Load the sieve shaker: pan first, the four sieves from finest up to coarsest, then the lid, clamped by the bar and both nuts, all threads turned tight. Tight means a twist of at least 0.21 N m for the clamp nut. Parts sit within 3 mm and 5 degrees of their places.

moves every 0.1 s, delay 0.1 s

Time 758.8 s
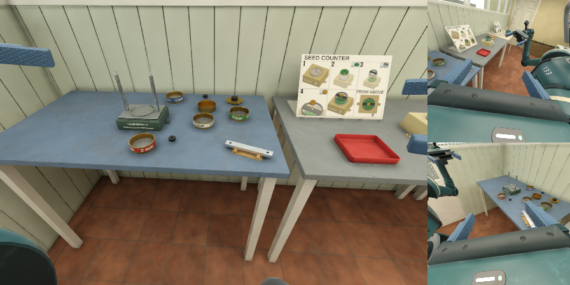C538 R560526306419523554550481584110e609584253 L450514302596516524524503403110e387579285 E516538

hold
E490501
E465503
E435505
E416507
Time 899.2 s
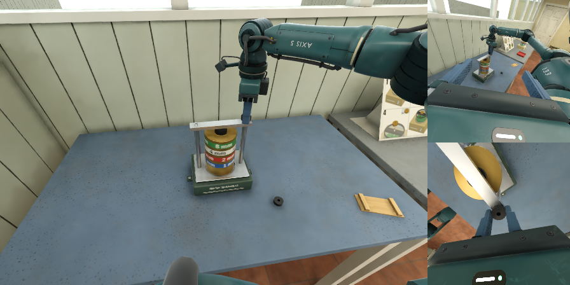C540 R522574371500600499550501586028e574518317 L426513276577516561562503421110e374577235 E492540

R499500501501553500500
R499500501501554500500
R499500502501553499500
R500501502501553499500
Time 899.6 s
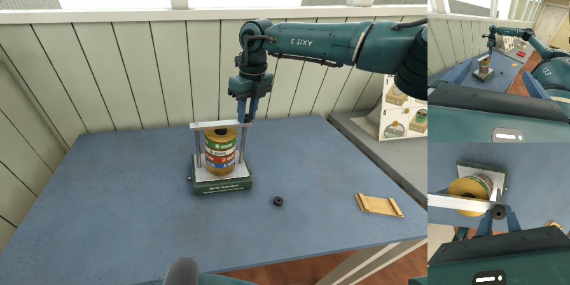C540 R522574370499600499594501533028e574516317 L426513276577516561562503421110e374577235 E492540

R500501502501554499500
R500501502501553499500e497491497
R500501502501554499500
R501501502501554499500
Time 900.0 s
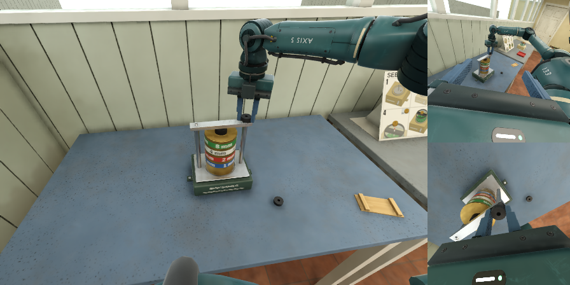C540 R521574371499600499589500455028e573512316 L426512276577516561562503421110e374577235 E492540

R501500501501554499500
R501500501500554499500
R500500501500554500500
R500500500500555500500
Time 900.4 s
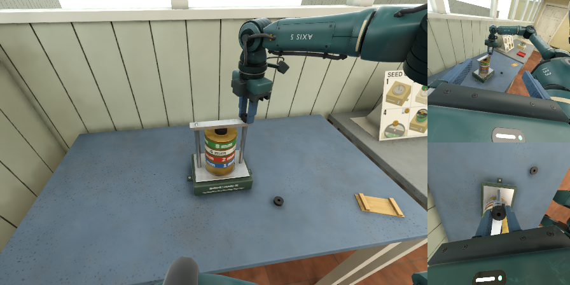C540 R522574371500600500531500405028e572510315 L426512276577516561562503421110e374577235 E492540

R500500500500556500500
R500500501500544500500
R500500501500521500500
hold
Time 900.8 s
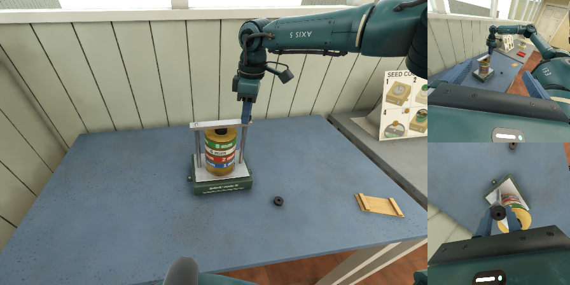C540 R521574371500600499465499406029e570508315 L426512276577516561562503421110e374577235 E492540

hold
R501500500500501500515
hold
hold
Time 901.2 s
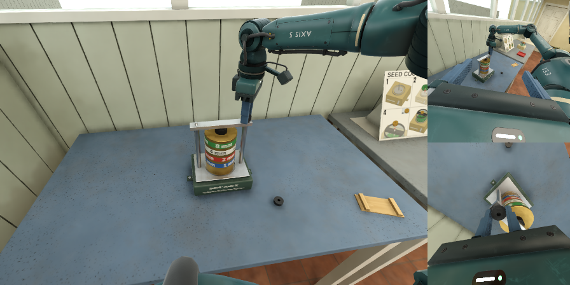C540 R522574371500600499463499407038e571508315 L426512276577516561562503421110e374577235 E492540

hold
hold
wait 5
R499493500
R499487500
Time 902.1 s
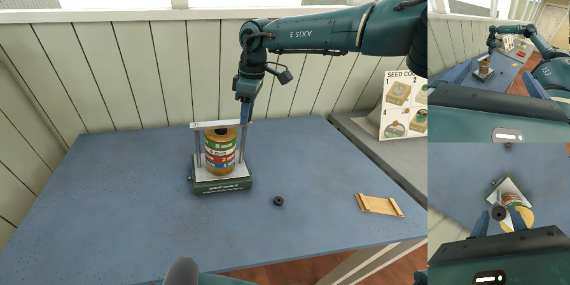C540 R522574371500600499462499407043e571508315 L426512276577516561562503421110e374577235 E492540

R500484499501499500500
R501486499500497500511e499491496
R502489499500493500500
R502492498500488500500
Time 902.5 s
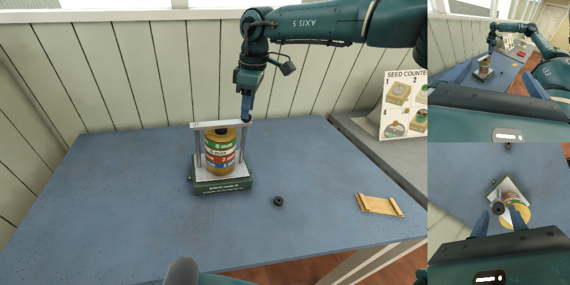C540 R522567370500600500468500405053e570505313 L426512276577516561562503421110e374577235 E492540

R504494495500484500500
R505494494500483500500
R506495494500482500500
R506496494500481500500
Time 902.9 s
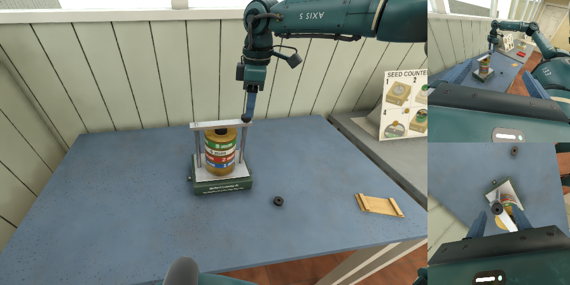C540 R524564368500600500493500400054e574504312 L426512276577516561562503421110e374577235 E492540

R506497493500481500500
R506498493499481500500
R506499493499481500500
R506500493500482500500
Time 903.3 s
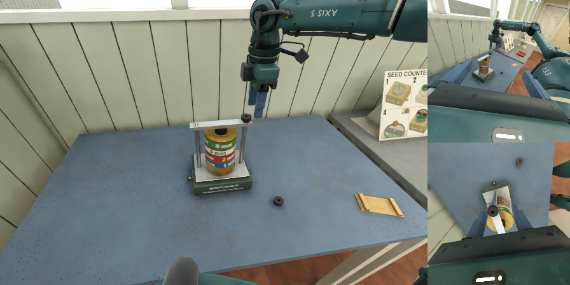C540 R526563366500600500518500402054e578504311 L426512276577516561562503421110e374577235 E492540

R506501493500482500500
R506501493500482500500
R506502493500482500500
R506502493500481500500
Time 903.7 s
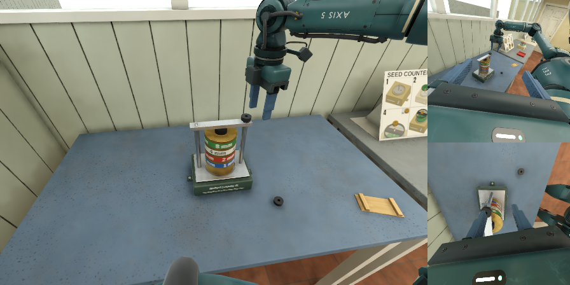C540 R529564362500600500545500410054e583505309 L426512276577516561562503421110e374577235 E492540

R506503493500481500500
R506503492500481499500
R506504493499482500500
R506504493499482500500
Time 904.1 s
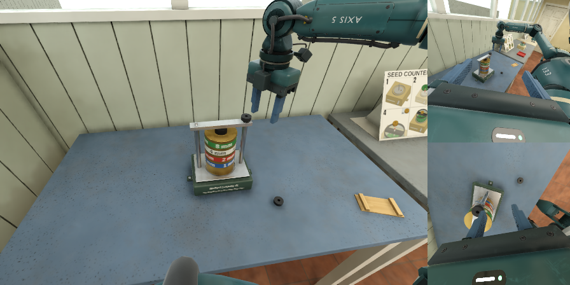C540 R532565359500600500571500429054e587507308 L426512276577516561562503421110e374577235 E492540

R507505493500481500500
R506506493500481500500
R506507493500482500500e508502496
R506507493500482500500
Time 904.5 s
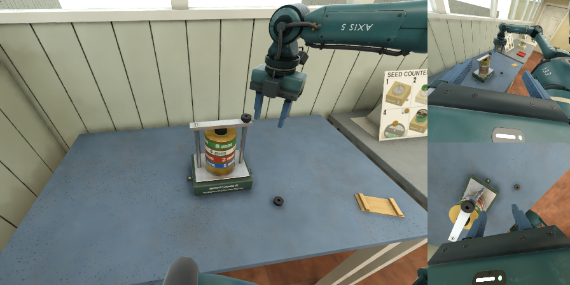C540 R534567356500600500586500449054e591508306 L426512276577516561562503421110e374577235 E492540

R506507493500481500500
R506509493500481500500
R506510493500482500500
R505511493499482500500
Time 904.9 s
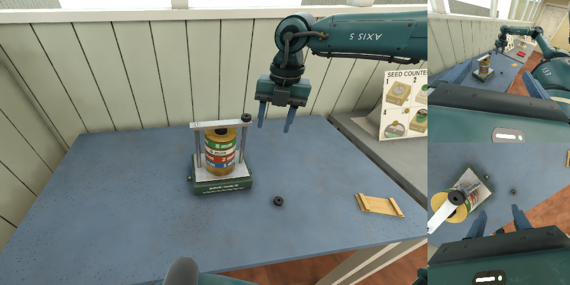C540 R537571353500600500597500476054e595511305 L426512276577516561562503421110e374577235 E492540

R505512493499481500500
R506513493500481500500
R506514494500482500500
R506515493500482500500
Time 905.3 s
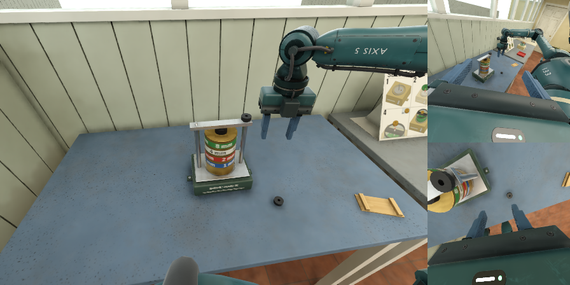C540 R540576350500600500600500504054e599514304 L426512276577516561562503421110e374577235 E492540

R506516494500481500500
R506517493500481500500e507506497
R506519493500481500500e506506497
R505520493500482501500
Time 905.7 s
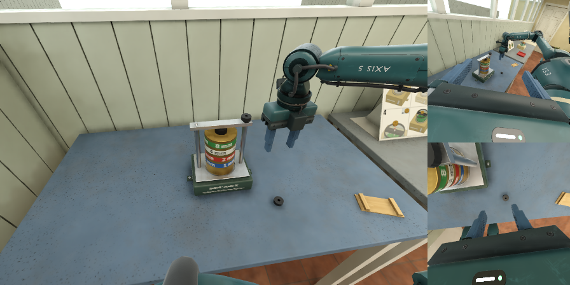C540 R542585347500600500593500536054e602518303 L426512276577516561562503421110e374577235 E492540

R506522494499482500500
R506523494500481500500
R506525493500481500500
R506527493500482500500
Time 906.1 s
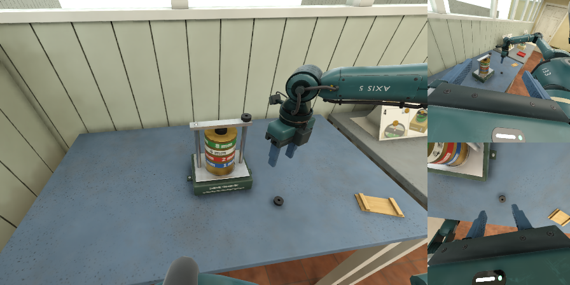C540 R545593344500600500582500558054e605522302 L426512276577516561562503421110e374577235 E492540

R506529494500482500500
R506531494500481500500
R506533494500481501500e501511501
R506534494500482501500
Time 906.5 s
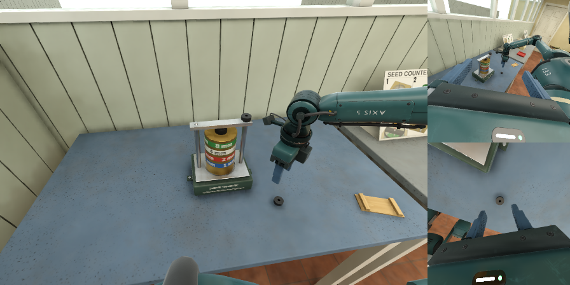C540 R547607342500600500562500579054e606528302 L426512276577516561562503421110e374577235 E492540

R505533494500484500500
R505530495500486500500
R503523497500489500500
R502516498500493500500
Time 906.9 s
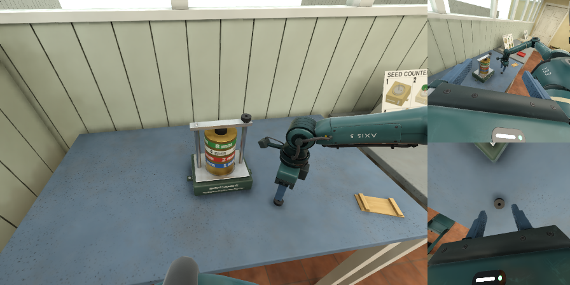C540 R550621339500600500542500591054e606533302 L426512276577516561562503421110e374577235 E492540

R501507499
hold
R500500500
hold
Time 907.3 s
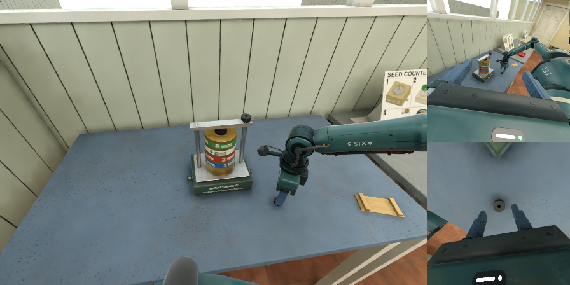C540 R550624339500600500538500593054e606534303 L426512276577516561562503421110e374577235 E492540

R500501500
R501505500
R501510500
R501516500
R501519500
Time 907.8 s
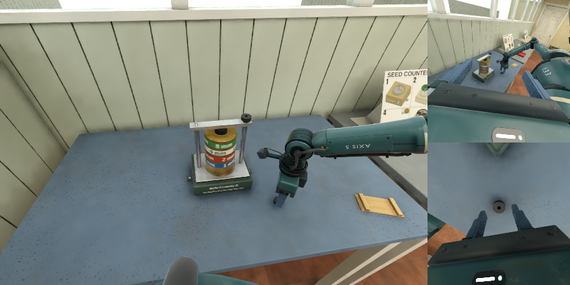C540 R550629339500600499538500592054e605536303 L426512276577516561562503421110e374577235 E492540

R500516500
R499511500
R500506500
R501502500501500500500
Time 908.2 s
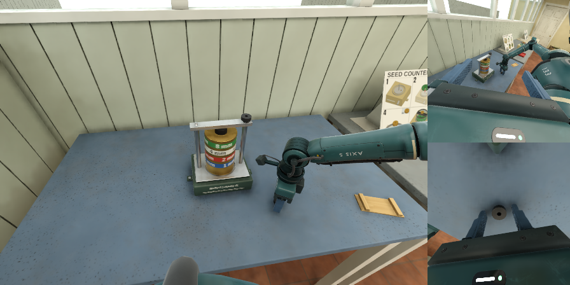C540 R550633339500600500538500593054e604539304 L426512276577516561562503421110e374577235 E492540

hold
hold
R500499500500500500460
hold
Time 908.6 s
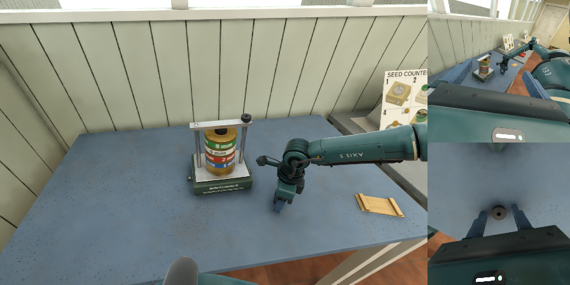C540 R551633339500600500538500593044e604539304 L426512276577516561562503421110e374577235 E492540

hold
hold
hold
hold
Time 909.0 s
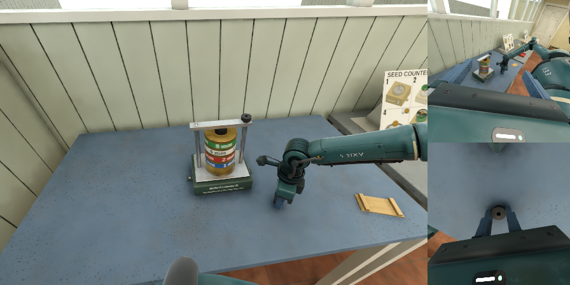C540 R551633339500600500538500593028e604538304 L426512276577516561562503421110e374577235 E492540

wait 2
R500494500
R498485500500499500500e502490498
R493475501500497500500e501485499
R487467501500495500500
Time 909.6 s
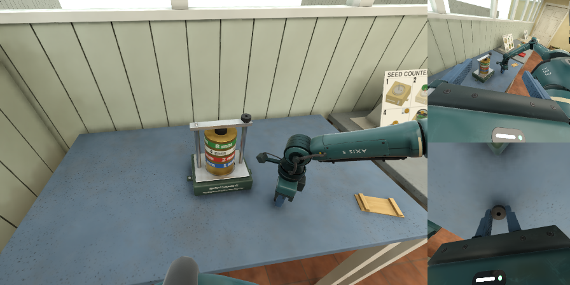C540 R549627339500600501536499593028e605535304 L426513276577516561562503421110e374577235 E492540

R481461502499493500500
R476458503499491500500
R474458504500491499500
R472458505500491499500
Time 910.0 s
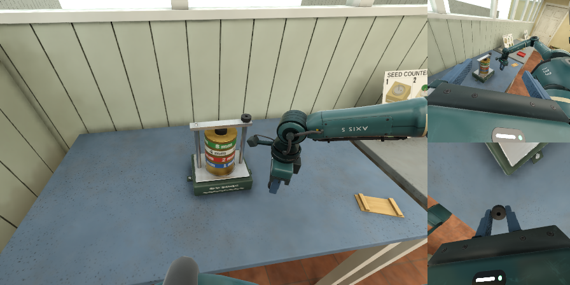C540 R540609340500600500524500597028e601528306 L426513276577516561562503421110e374577235 E492540

R472457507500491500500e481478509
R472458508500490500500
R472459510500490500500
R471460512499490500500
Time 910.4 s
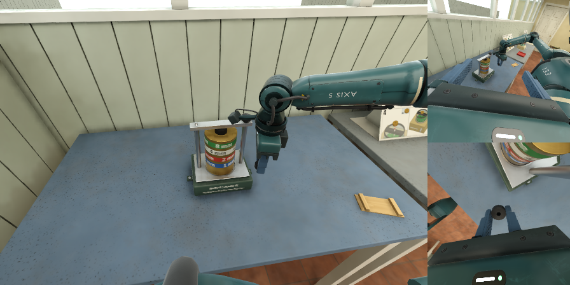C540 R527590344500600500510500600028e592519310 L426512276577516561562503421110e374577235 E492540

R470460515500489500500
R470462517500489499500
R469466519500489499500
R466469523501488500500
